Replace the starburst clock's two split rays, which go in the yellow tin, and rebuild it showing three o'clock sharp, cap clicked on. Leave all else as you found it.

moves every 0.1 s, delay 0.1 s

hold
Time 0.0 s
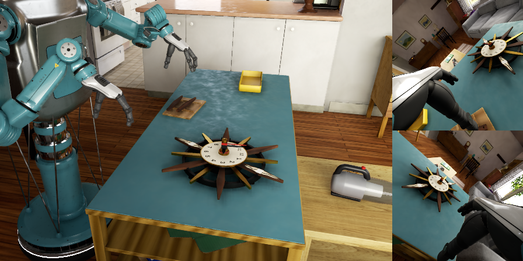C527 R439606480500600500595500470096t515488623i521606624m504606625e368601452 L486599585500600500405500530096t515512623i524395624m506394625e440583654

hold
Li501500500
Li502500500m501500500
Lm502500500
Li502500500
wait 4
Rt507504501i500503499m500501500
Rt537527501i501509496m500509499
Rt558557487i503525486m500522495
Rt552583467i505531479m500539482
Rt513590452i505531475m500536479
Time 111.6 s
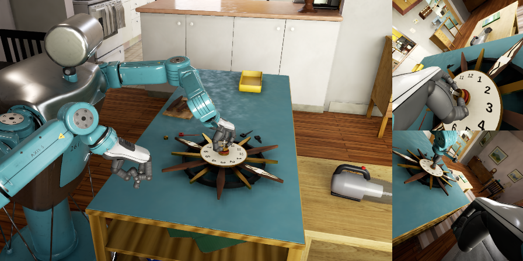C527 R465620415500600500598500522000t521544580i517548625m506543574e393600363 L526646500500600500436500423011t518472607i518436608m507455562e486592551

L500496501500484499500
L500498500500492499500e498494492
L500500499
hold
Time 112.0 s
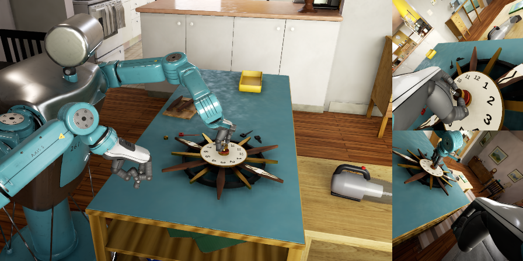C527 R465620415500600500598500522000t521544580i517548625m506543574e393600363 L526645500500600500454500411011t518472607i518436608m507455562e485587543

hold
hold
L500500500
L500498500
L500496500
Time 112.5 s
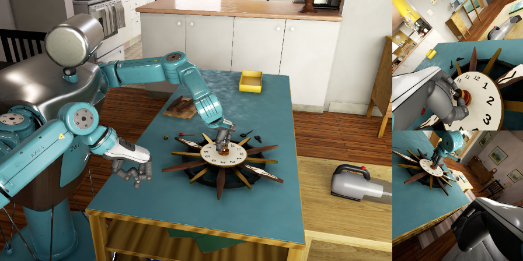C527 R465620415500600500598500522000t521544580i517548625m506543574e393600363 L526645500500600500454500411011t518472607i518436608m507455562e485587543

L500493500
L500491500
L500489500
L500489500e498490498
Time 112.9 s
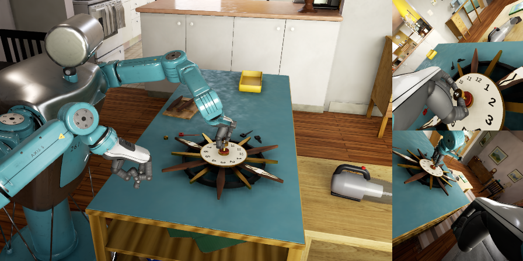C527 R465620415500600500598500522000t521544580i517548625m506543574e393600363 L526641500500600500454500411011t518472607i518436608m507455562e484585543

L500489500e497488498
L500490500e497488498
L500490500
L500490500
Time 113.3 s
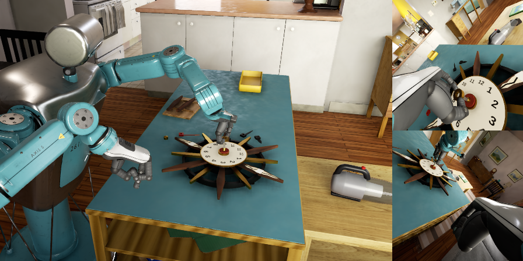C527 R465620415500600500598500522000t521544580i517548625m506543574e393600363 L526637500500600500454500411011t518472607i518436608m507455562e483581543

L500493500
hold
hold
L501494503500501501500
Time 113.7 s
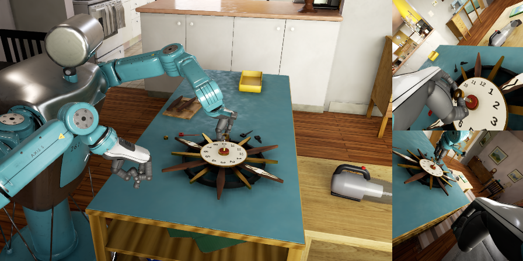C527 R465620415500600500598500522000t521544580i517548625m506543574e393600363 L526635500500600500454500411011t518472607i518436608m507455562e483579543

L503488508500503500500
L507485519500509500500e498485523
L512486531500514500500e496479535
L515490543500519500500e495482549
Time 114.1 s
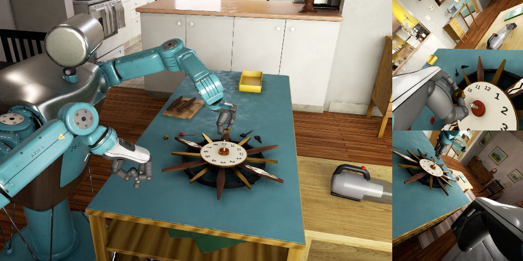C527 R465620415500600500598500522000t521544580i517548625m506543574e393600363 L528630505500600500446500416011t518472607i518436608m507455562e483576547

L518496549500522500500e494491557
L519502552500524501500e492502562
L519504552500524501500e490511561
L519507552500524500500e486515559
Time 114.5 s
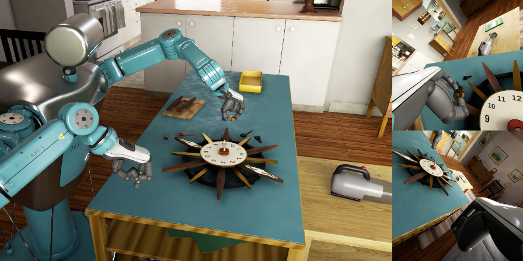C527 R465620415500600500598500522000t521544580i517548625m506543574e393600363 L536629526499600500422500437011t518472607i518436608m507455562e480572570

L519511552500524500500e483515553
L518515551501524500500e481516547
L518519550500523500500e480518542
L518524548500522500500
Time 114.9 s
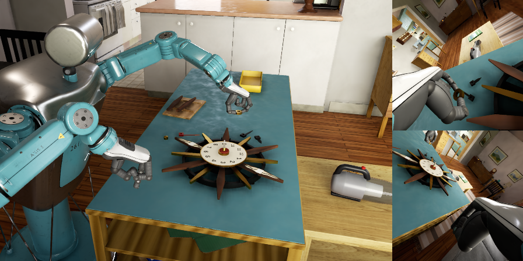C527 R465620415500600500598500522000t521544580i517548625m506543574e393600363 L544634548499600500405500468011t518472607i518436608m507455562e474578593

L517527545500521500500
L514531539500518500500
L511535532500515499500t498493496
L508534521500510499500
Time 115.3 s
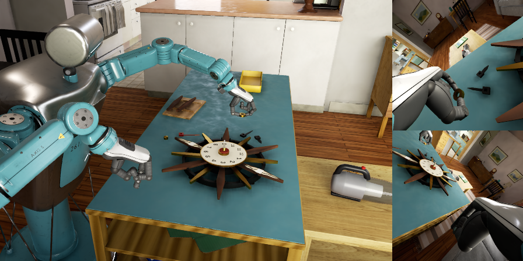C527 R465620415500600500598500522000t521544580i517548625m506543574e393600363 L551646566499600500400499496011t518472607i518436608m507455562e467587605

L504530512500506500500
L502523505
L501517502e502503498
L500513499
